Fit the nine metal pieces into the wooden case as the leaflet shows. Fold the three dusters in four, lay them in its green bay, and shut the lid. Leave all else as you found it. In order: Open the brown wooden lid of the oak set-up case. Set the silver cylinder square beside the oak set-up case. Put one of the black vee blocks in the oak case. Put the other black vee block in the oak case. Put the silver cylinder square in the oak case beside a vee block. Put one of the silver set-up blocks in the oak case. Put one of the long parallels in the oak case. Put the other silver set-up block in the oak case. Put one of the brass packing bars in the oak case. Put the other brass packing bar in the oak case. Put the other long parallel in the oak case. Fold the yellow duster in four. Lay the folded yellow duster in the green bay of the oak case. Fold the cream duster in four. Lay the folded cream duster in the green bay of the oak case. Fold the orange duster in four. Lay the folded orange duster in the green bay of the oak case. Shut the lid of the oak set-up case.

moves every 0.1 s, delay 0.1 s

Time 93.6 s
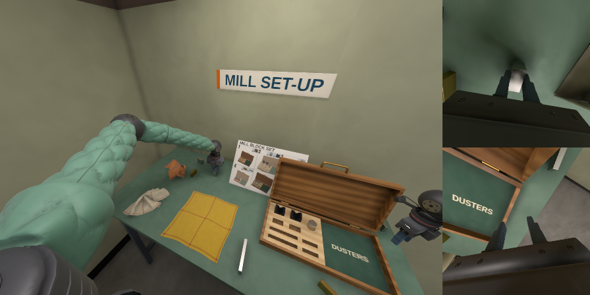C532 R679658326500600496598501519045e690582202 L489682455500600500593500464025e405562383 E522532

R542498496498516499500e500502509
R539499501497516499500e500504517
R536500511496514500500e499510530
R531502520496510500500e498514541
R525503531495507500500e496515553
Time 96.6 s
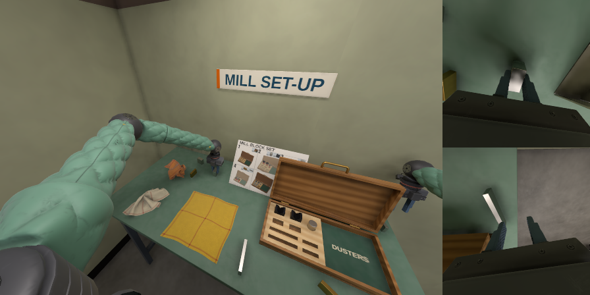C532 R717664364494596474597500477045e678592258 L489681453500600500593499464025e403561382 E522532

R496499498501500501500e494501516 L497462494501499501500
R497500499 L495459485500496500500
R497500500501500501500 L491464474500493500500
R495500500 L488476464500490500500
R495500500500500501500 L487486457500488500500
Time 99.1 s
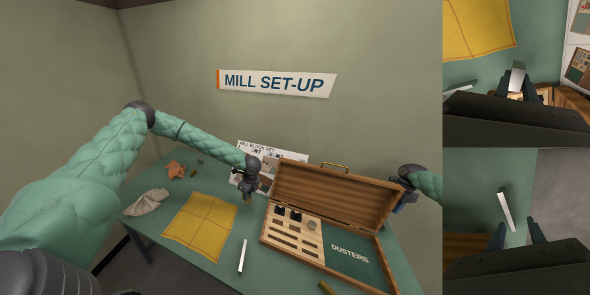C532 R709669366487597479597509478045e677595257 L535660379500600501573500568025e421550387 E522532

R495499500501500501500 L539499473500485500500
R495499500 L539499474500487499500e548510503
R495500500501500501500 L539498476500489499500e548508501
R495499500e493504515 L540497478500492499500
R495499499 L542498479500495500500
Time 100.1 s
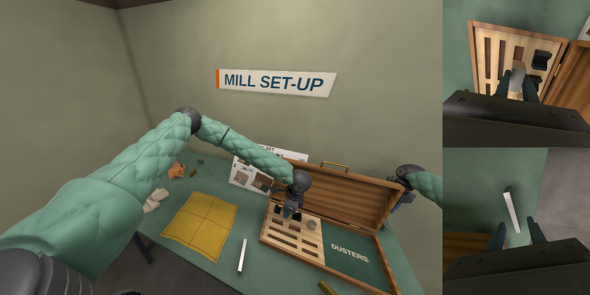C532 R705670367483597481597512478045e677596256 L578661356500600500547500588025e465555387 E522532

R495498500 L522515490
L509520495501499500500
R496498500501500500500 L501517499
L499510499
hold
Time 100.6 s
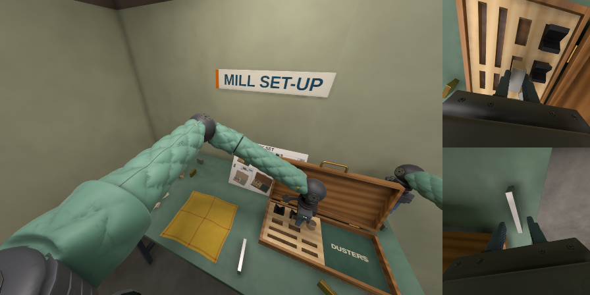C532 R703670367482597481597514478045e676596256 L589669352500600501544499590025e477562384 E522532

L499499499
hold
hold
L498498500
L498500499
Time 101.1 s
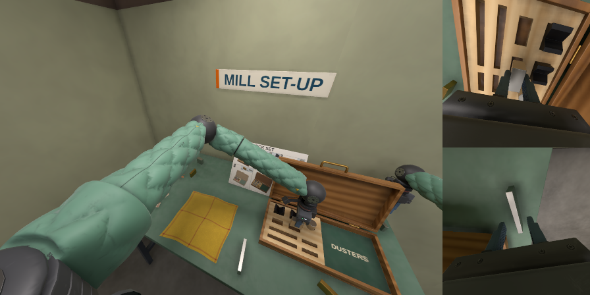C532 R703671367482597481597514478045e676596256 L589670352500600501544499590025e478563384 E522532

R498498499 L497502499499499499500
L498503498499498499500
L498503499
L498502498
L498501498
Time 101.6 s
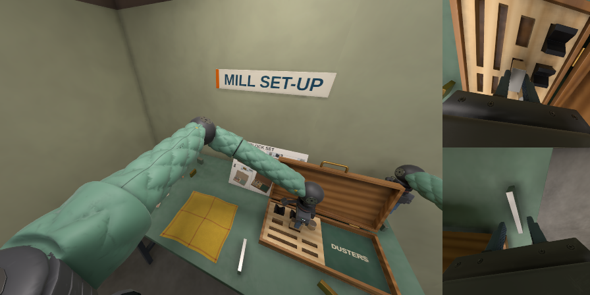C532 R703671367482597481597514478045e676596256 L589673352501600500543500590025e477565384 E522532

L499500499
L499499499
hold
hold
hold
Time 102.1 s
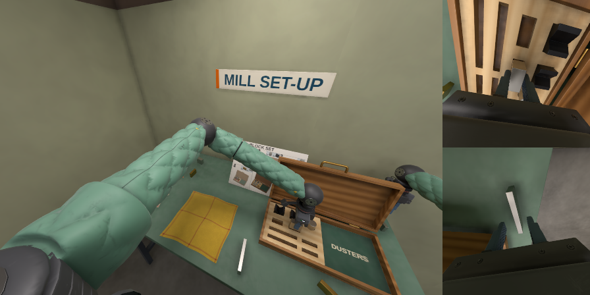C532 R703671367482597481597514478045e676596256 L589674351501600500543500591025e477566384 E522532

L499497500
L499498500500499500500
L499499500
L499500499
L499500499
L499500499
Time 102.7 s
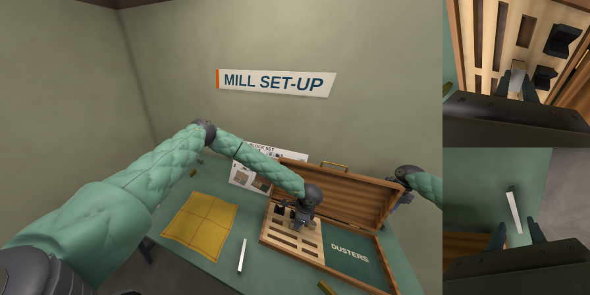C532 R703671367482597481597514478045e676596256 L589675352500600500542500591025e477566384 E522532

L499500499
L499500499
L498500499
L498500500
L499501500
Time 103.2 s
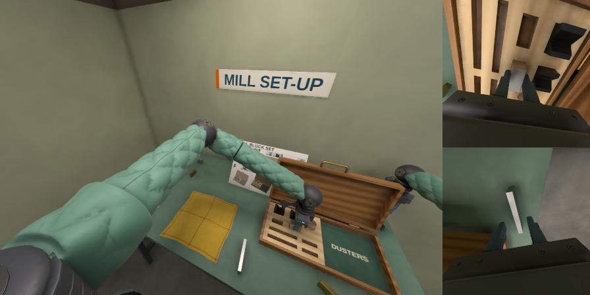C532 R703671367482597481597514478045e676596256 L589676352500600500542500591025e478567384 E522532

L499500499e509505497
L499500499e509505497
L499500500e506505498
L498501500
L498500500
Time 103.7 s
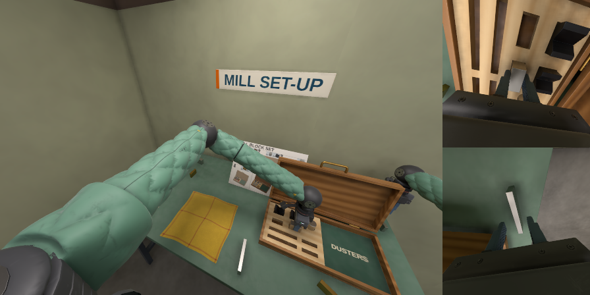C532 R703671367482597481597514478045e676596256 L589678352500600500542500591025e478568384 E522532

L498500499
L498500499
L499500499
L499500500
L499500499
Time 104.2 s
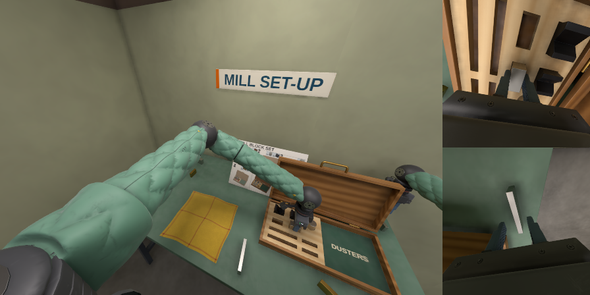C532 R703671367482597481597514478045e676596256 L589679352501600500542500591025e479568384 E522532

hold
hold
L498500499500500500510
L498500499500500500507
hold
hold
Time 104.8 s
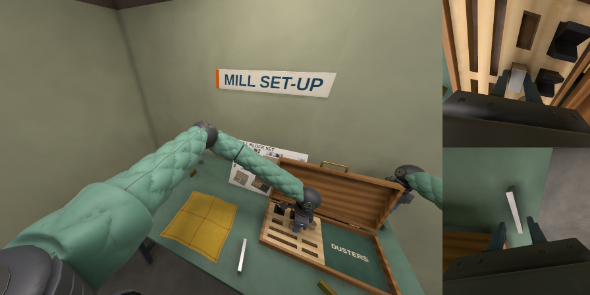C532 R703671367482597481597514478045e676596256 L589680352500600500542500591032e479569384 E522532

L499499500500500500506
hold
hold
hold
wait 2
R498499499 L498492499
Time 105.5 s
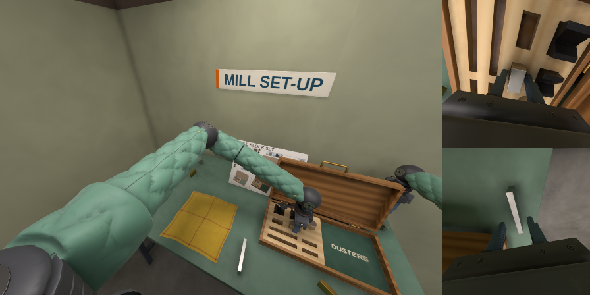C532 R703671367482597481597514478045e676596256 L589680352500600500542500591038e479569384 E522532

R498501499 L498484499
R498503498 L499475499
R498504498500500500497 L498469500
R497506498 L491463503
R496507498 L481465507500501500503
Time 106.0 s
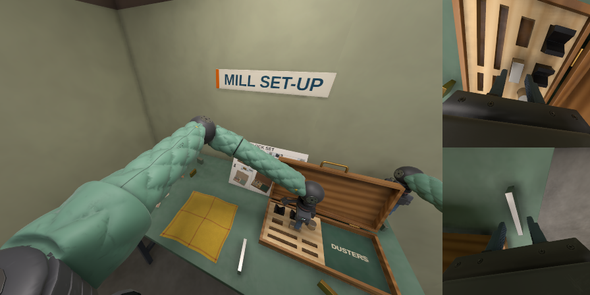C532 R703673367482597481597514478042e676597256 L588669352500600500542500591038e477564385 E522532

R496508497 L470475513500503500500e474486506
R497508497500500500496 L462486518500503500500e467491507
R497508497 L456494521500503500500e462495506
R497508498 L456497520500503500500e461497505
R498507498 L457497520500503500500
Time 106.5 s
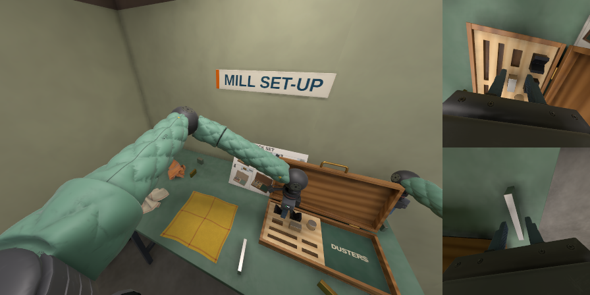C532 R702678366482596481597514478038e676599256 L571661360501600500546499589041e460555388 E522532

R498506498 L458495520500504500503
R498504498 L458496520500504501500
R498502498 L456496521500503501500
L456497520500503500500e463499498
R498498499500501500493 L456497521500503500503e462497497
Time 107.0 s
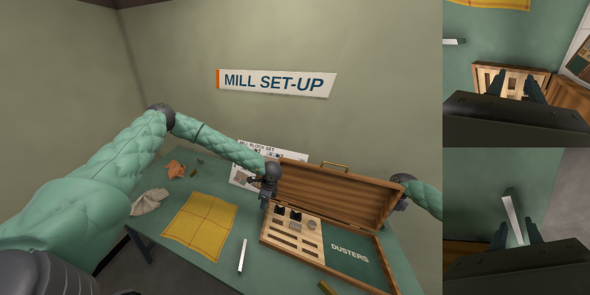C532 R702681365482596481596514478038e675601255 L550660371500600500551500586044e438553389 E522532

L456496521500503500500e462496496
R499498499500500500487e493502515 L457496521500503500500
L457497520500503500500
R498500499500500500495 L456498520500503501500e463502492
L458494522500504500500e466495491
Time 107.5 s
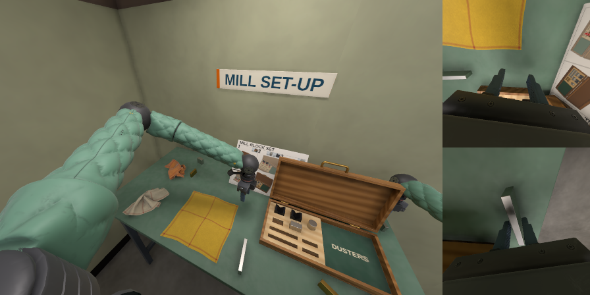C532 R702682365481596481596514477020e676601256 L528658382501600500556500583047e415551386 E522532

R499498499500500500496 L459496523500504500503e469496491
L460497526501503501500
R499498499500500500493 L462496528501503501500
L463498529500503500500
R498499500500500500493 L464497531500503500500
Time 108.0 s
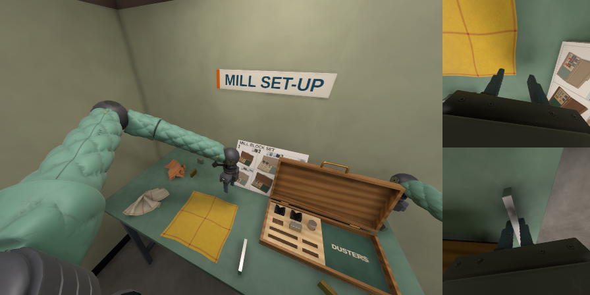C532 R703681365481596481596514477014e676601256 L509657395500600501561499579050e396548380 E522532

R498499500500500500493 L466497533500502500500e484501493
R498499500500500500493 L467497534500503500500
L468497535500503500500
L468498535500503500500
L469497535500503500500
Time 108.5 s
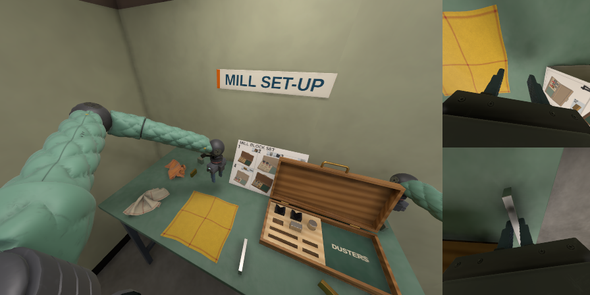C532 R703681365482596481596514477014e676601256 L490656415500600500565500576050e381549373 E522532

L468497535501503500500e496503498
L469497535501502500500e498501499
L469497535501502500500e498502499
L468497535500503500500
L468497535500503500500
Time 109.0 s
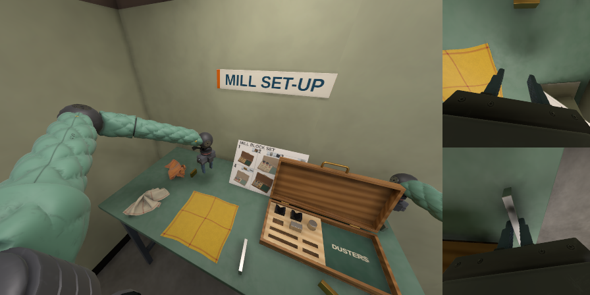C532 R703681365482596481596514477014e676601256 L476656431501600500569499573050e376549370 E522532

L470497535500503501500
L471498536501503501500
L474498539501503500500e513505508
L477500540500502500500
L484501541
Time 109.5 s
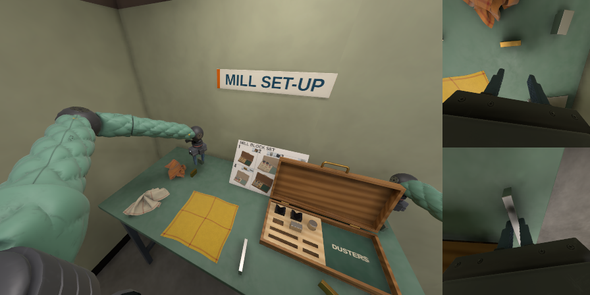C532 R703681365482596481596514477014e677601256 L462655451501600500572500569050e375551369 E522532

L488503544
L493504545501501500500
L497505545
L499505545501500500500e548516522
L499506543
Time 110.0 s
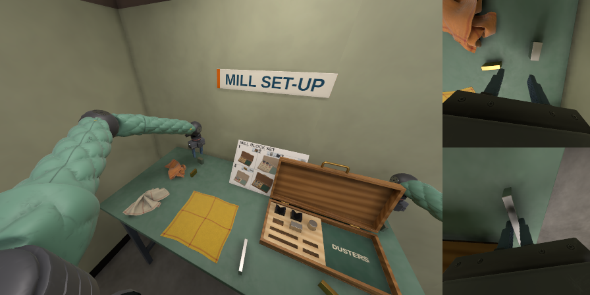C532 R703681365482596481596514477014e676601256 L457658474500600500573500568050e386555375 E522532

L500509536
L499514524
L499515512
L499514504
L499507499
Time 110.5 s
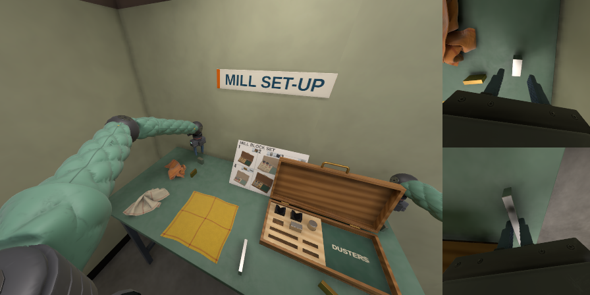C532 R703681365482596481596514477014e676601255 L457665488500600500573500568050e401563381 E522532

hold
L500499498
hold
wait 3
L500498498
hold
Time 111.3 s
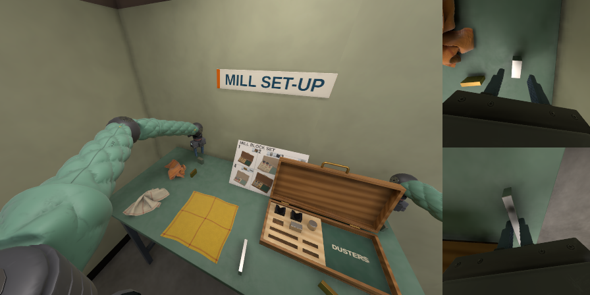C532 R703681365482596481596514477014e676601255 L457667488500600500573500568050e401564381 E522532

hold
hold
R501493499 L499500499500499500500
R502487499 L500502498500498500500
R505478500 L500505498500496500500
R509472499501500499500 L500507497500495500500
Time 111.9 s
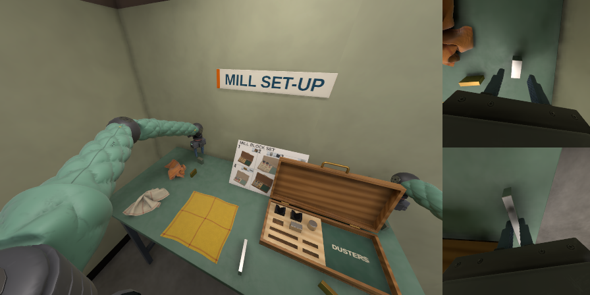C532 R703679365481596481596514477014e676600255 L457668488500600500572500570050e401564381 E522532

R519469494500500496500 L500510497500493500500
R526472487499500493500 L501512497500493500500
R529475479498500491500 L501513498500493500500
R524479473498500491500 L500513498500494500496
R511485467498500494500 L499513499
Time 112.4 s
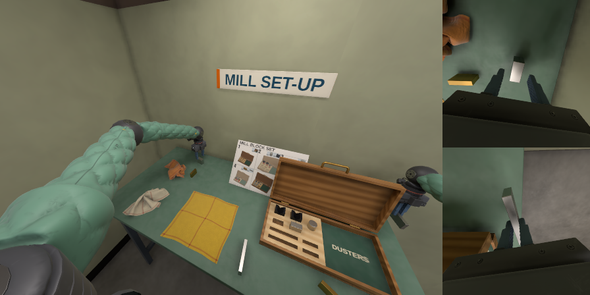C532 R715667359491598480597504477014e680594250 L458674487500600500563500578050e403567381 E522532

R496489463e509495475 L499513499500499500493
R487492460e509495470 L499511499
R484492461e507497470 L498509498
R483492462e506496473 L498507499
R483493462 L499505499
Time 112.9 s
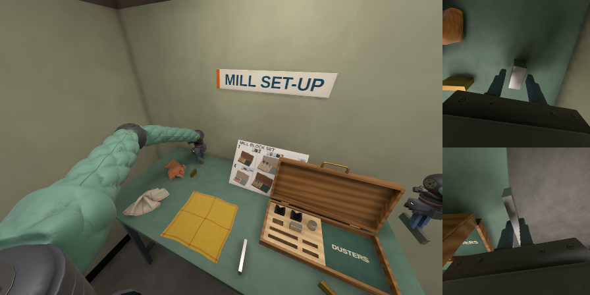C532 R712663341495598479597500477014e686589230 L457680487500600500562500579043e405571382 E522532

R483493461
R483493462 L499499499501500500460
R482493462 L499499499501500500460
R480493465 L498499499500500500463
R477494469500497501500
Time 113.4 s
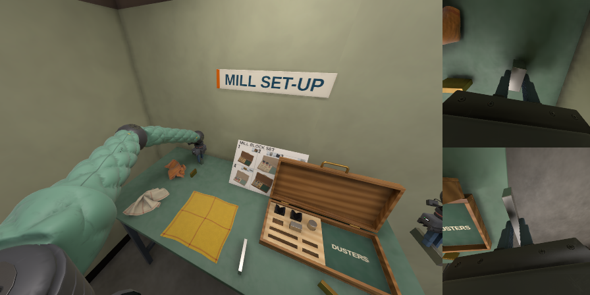C532 R704661321495598478597500477014e689584210 L458681488500600500562500579025e406572383 E522532

R476495476500493501500 L499499500
R478496483500488500500
R480496488500485500500
R479496490500484500500
R478496492500484500500
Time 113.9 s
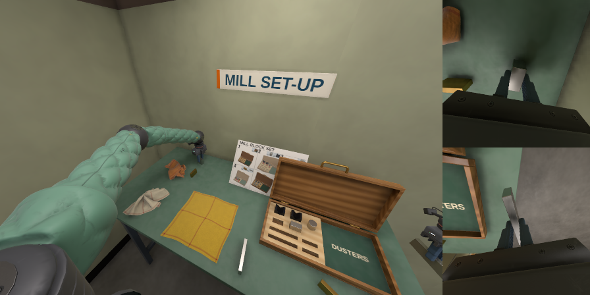C532 R693660312499598478600500495014e690580199 L458682488500600500562500579025e407573383 E522532

R477497493500484500500
R476497494499484500500
R476497494499484500500e500502508
R475497495500483500500e500502508
R477497496500484500500e500503507
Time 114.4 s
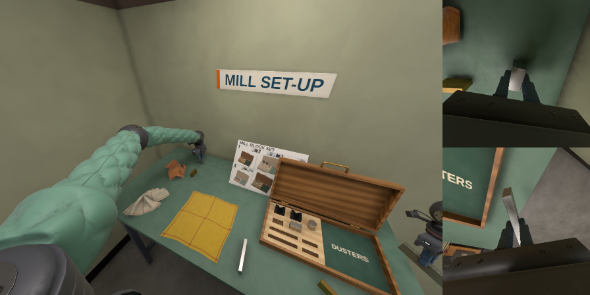C532 R682660308505597478597500524014e690580196 L458682488500600500562500579025e407573383 E522532

R476497497500484500500e500505509
R477497499500484500500e500506510
R477498500500483500500e500506511
R477498502500483500500
R478498503500484500500
